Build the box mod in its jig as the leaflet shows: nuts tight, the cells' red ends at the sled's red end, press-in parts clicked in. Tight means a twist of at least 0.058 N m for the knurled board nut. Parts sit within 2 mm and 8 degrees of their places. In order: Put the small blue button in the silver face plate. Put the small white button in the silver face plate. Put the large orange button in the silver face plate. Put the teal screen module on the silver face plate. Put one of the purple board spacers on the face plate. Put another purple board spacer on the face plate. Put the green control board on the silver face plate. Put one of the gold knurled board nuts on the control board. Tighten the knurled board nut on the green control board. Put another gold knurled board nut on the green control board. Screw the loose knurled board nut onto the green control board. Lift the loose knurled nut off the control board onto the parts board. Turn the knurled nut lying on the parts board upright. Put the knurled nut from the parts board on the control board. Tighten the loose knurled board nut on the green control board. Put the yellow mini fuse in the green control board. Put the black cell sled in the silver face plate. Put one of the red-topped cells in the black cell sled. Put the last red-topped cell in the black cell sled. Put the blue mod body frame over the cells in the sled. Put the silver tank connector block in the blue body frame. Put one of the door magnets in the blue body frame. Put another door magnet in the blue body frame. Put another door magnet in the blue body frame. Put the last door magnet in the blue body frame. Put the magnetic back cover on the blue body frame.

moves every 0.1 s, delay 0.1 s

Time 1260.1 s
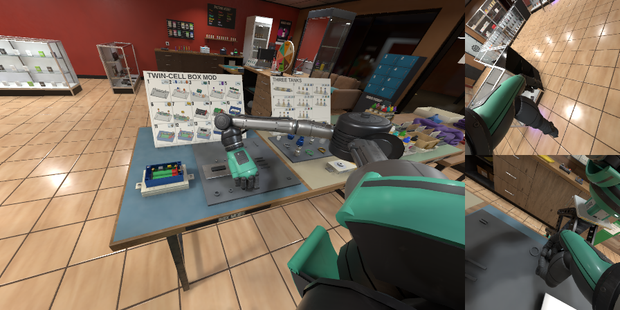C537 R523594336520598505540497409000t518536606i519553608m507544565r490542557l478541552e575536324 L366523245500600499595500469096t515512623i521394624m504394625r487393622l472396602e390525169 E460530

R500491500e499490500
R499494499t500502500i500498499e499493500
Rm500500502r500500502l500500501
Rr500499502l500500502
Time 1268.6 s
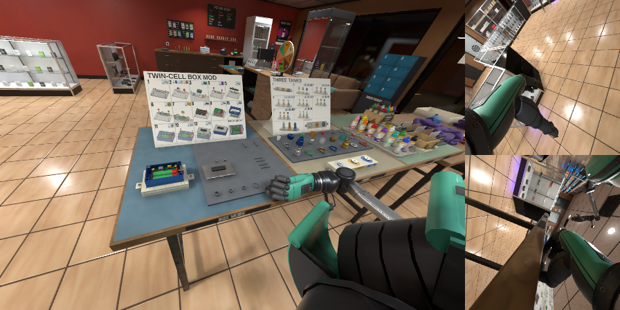C537 R539593338427532560435496424009t517529606i518562608m507543574r490540566l478539559e610568250 L366523245500600499595500469096t515512623i521394624m504394625r487393622l472396602e390525169 E460530

R500498500
R500496500t500502499i500497499m500500499r500500499
R500494500498500497500t500505498i501495498m500500497r500500497l501501497
R500495500493499492500t500502500i500501500m499500500r499500500l501500500
R499497501489499488500t500500501r500500501
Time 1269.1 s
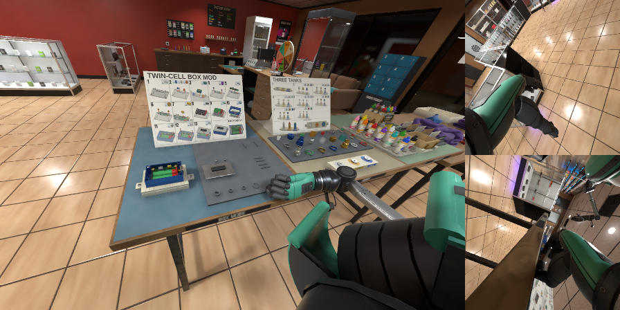C537 R539591338427533560435497424006t518531605i518560607m507544573r490540565l479539559e611567250 L366523245500600499595500469096t515512623i521394624m504394625r487393622l472396602e390525169 E460530

R499498501488499486500r500500502l500500502
R499498501488499485500m500500501
R499498501488499485500
R499498501487499486500
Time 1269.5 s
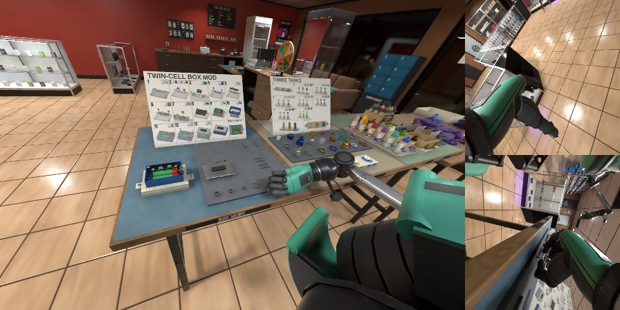C537 R539591338435556552436496423007t518531606i518563607m506544574r490540566l479539559e615558258 L366523245500600499595500469096t515512623i521394624m504394625r487393622l472396602e390525169 E460530

R499498501487500486500
R499498501488500486500
R499498501488499485500
R499499501487499485500
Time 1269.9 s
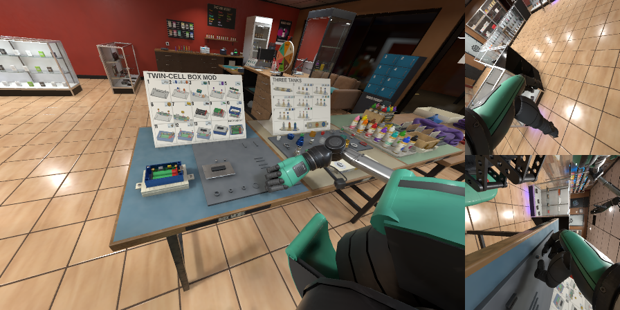C537 R539592338450578538436496424007t518531606i518563607m506544574r490540566l479539560e616547271 L366523245500600499595500469096t515512623i521394624m504394625r487393622l472396602e390525169 E460530

R499499502487499486500
R499498501488499486500
R500498501488499486500
R499499501488500485500
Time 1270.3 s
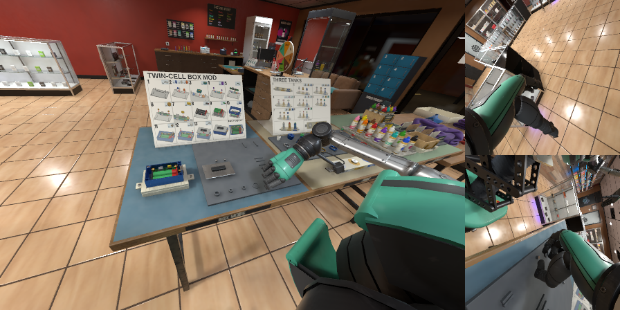C537 R539592338465591523436495423007t518531606i518563607m506544574r490540566l479539560e615543280 L366523245500600499595500469096t515512623i521394624m504394625r487393622l472396602e390525169 E460530

R499499501488500485500
R499498501488499485500
R499498501487499486500
R499499501490499488500
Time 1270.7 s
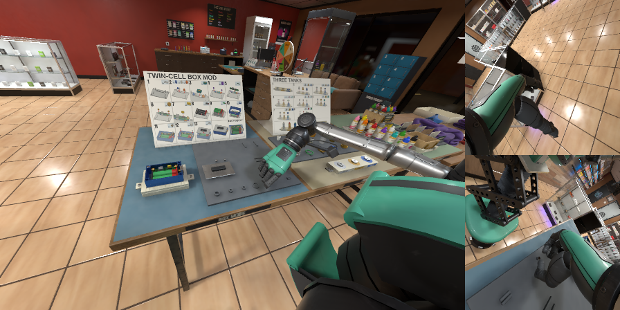C537 R540591338488599504436495423007t518531606i518563607m506544574r490540566l479539560e608538294 L366523245500600499595500469096t515512623i521394624m504394625r487393622l472396602e390525169 E460530

hold
R500500500499500498500
hold
hold
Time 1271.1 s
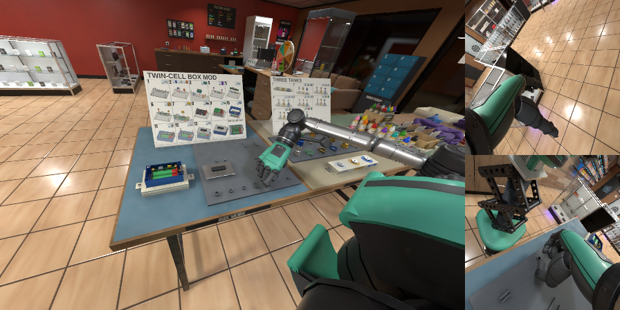C537 R540591338496600497436495424007t518531606i518563607m506544574r490540566l479539560e607538297 L366523245500600499595500469096t515512623i521394624m504394625r487393622l472396602e390525169 E460530

hold
hold
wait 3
R500503500
R501506500
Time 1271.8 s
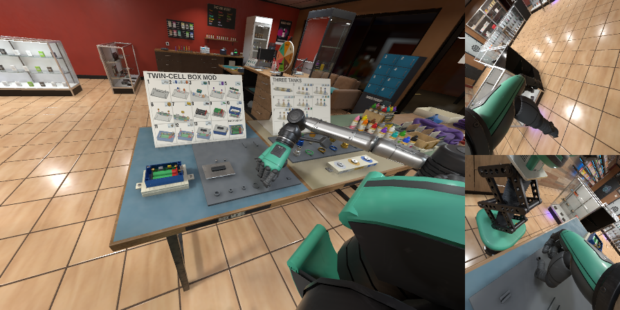C537 R540591338496600497436495424007t518531606i518563607m506544574r490540566l479539560e607538297 L366523245500600499595500469096t515512623i521394624m504394625r487393622l472396602e390525169 E460530

R501508500t500503499i500498499m500500499r500500499
R500507500t500501500i500499500m500499500r499500500
Rt500502499i500498499m500500499r500500499
Rt500504499i500497499m500500498r500500498l500500498
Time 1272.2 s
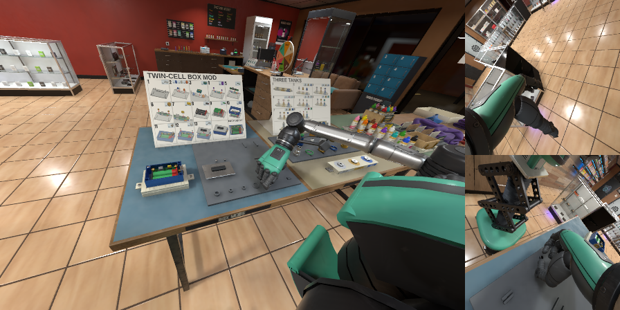C537 R540595338496600497436495424005t518533606i518562607m506543574r490540566l479539560e607538297 L366523245500600499595500469096t515512623i521394624m504394625r487393622l472396602e390525169 E460530

Rt500501500i500499500m500500501r500500501l500499500
Rt500503501i500496501r500500501l500500501
Rm500500502
Rt500503500i501496500
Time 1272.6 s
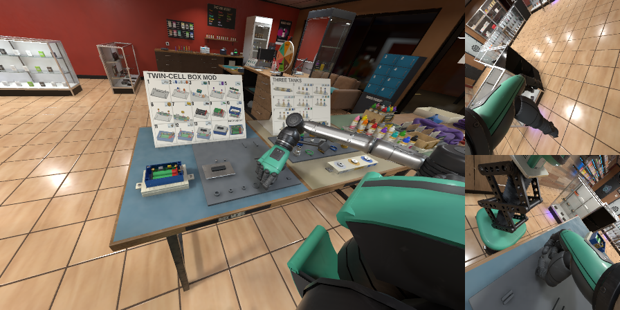C537 R540595338496600497436495424001t518535606i518559608m506543574r490540566l478539560e607538297 L366523245500600499595500469096t515512623i521394624m504394625r487393622l472396602e390525169 E460530

Ri501495500
Rt500502500i501495500
Rt500498500i499500500
Rt500501498i500499498m500500499r500500499l500500499
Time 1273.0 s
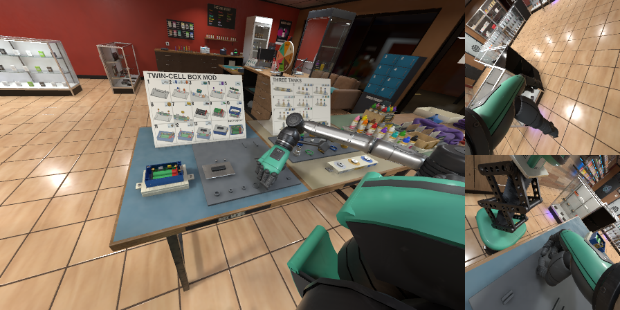C537 R540594338496600497436495424000t518537607i519555608m506543574r490540566l478539560e607538297 L366523245500600499595500469096t515512623i521394624m504394625r487393622l472396602e390525169 E460530

Rt500502497i500498497m500500497r500500497l501500497
Rt501504498i501496498
Rm500500497r500500497l501500497
R500500499m500500497r500500497l500500498
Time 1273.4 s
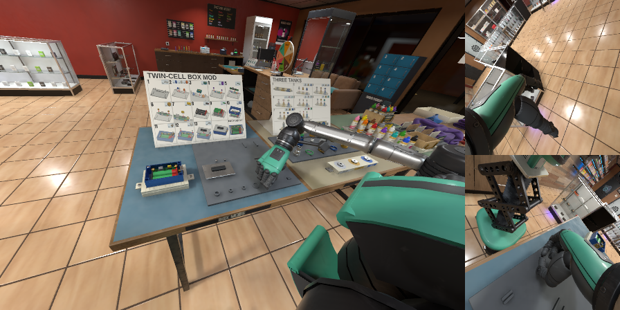C537 R540594338496600497436495424000t518537605i519555607m506543572r490540564l479539557e607538297 L366523245500600499595500469096t515512623i521394624m504394625r487393622l472396602e390525169 E460530

Rt500502499i500498499m500500497r500500497l500500498
Rm500500497r500501498l500501498
Rt500503499i500497499m500500497r500501498
Rt500502499i500498499m500501498l500501499
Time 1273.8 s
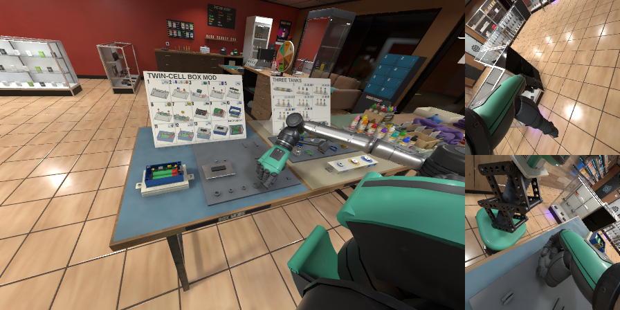C537 R540594338496600497436495424000t518536606i519555607m506543568r490540560l479540555e607538297 L366523245500600499595500469096t515512623i521394624m504394625r487393622l472396602e390525169 E460530

Rt500503499r500501499
Ri500497499l500500499
hold
Rm500500499r499501499
Rt501504498i501496498l500501499
Rt501505498m500500498r500501498
Ri501495497m500501498r500501498l500501498
R500497500t501506497m500501498r500501498
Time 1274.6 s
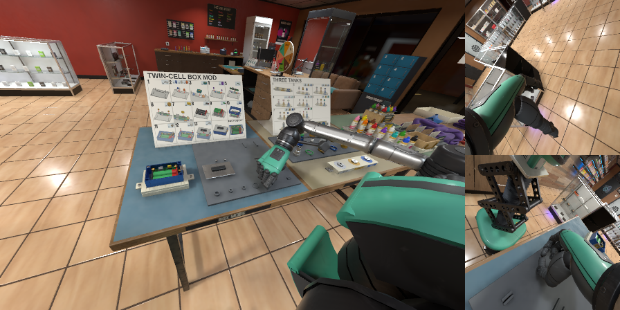C537 R540594338496600497436495424000t518536606i519555607m506544565r490542558l478541553e607538297 L366523245500600499595500469096t515512623i521394624m504394625r487393622l472396602e390525169 E460530

R500493500
R495490500500504500500t500505498i501495498m500500499
R488490499500508500500t500503499i500497499
R473488497500513500500i500498499m500499501r500499501l501500501
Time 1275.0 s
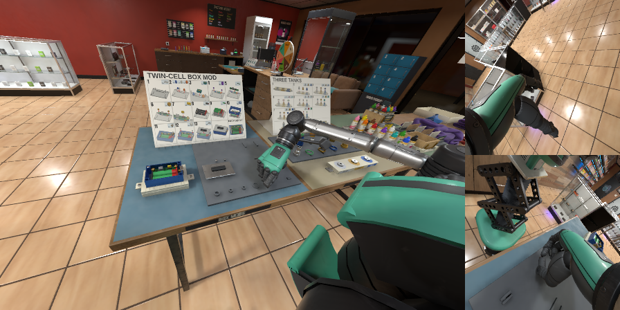C537 R539592338496600497433495426000t518536606i519554608m506545563r490543556l478542551e607538297 L366523245500600499595500469096t515512623i521394624m504394625r487393622l472396602e390525169 E460530

R460487495500516500500m500499502r500499502l501499502
R452488494500516501500m500499503
R450489494500515501500i501497498
R449490494500514501500t501504498i501496497m500501500r500500499
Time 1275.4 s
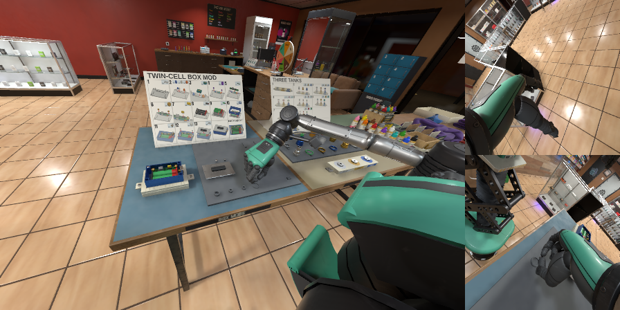C537 R525587336496600498420495440000t518537606i519555608m506544565r490542558l479541553e605537299 L366523245500600499595500469096t515512623i521394624m504394625r487393622l472396602e390525169 E460530

R449491493500514501500t501505498i501495497m500501498l500501499
R448492493500514501500r500501498
R448493493500514500500t500506497i501494497m500500498l500501498
R448494494501514500500
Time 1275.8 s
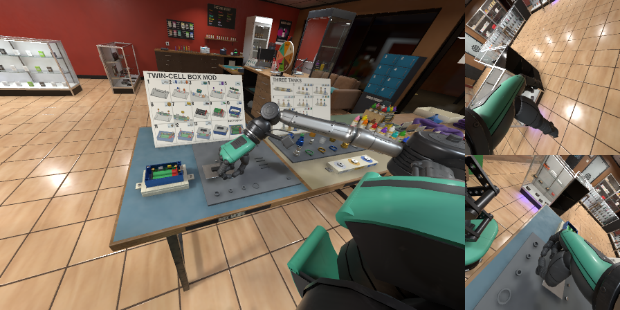C537 R504584333495600498410495457000t518537606i519555608m506545564r490542557l478541552e599536307 L366523245500600499595500469096t515512623i521394624m504394625r487393622l472396602e390525169 E460530

R449495494501514501500
R449495493501514501500e472495523
R448495493500514501500e468491523
R448496494500514501500
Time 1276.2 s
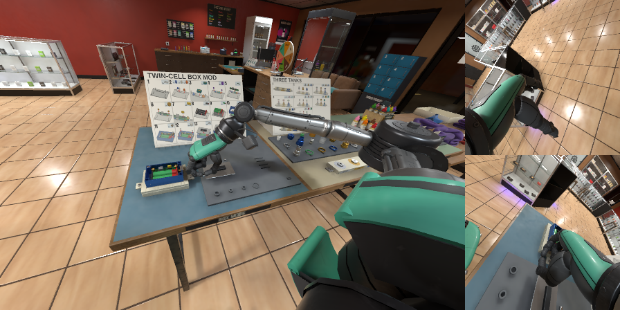C537 R483582331496600499403495475000t518537606i519555608m506545563r490543556l478542551e588535317 L366523245500600499595500469096t515512623i521394624m504394625r487393622l472396602e390525169 E460530

R448497494501515501500
R448499494501516501500
R449500494501516501500
R457502494501515501500e460492512
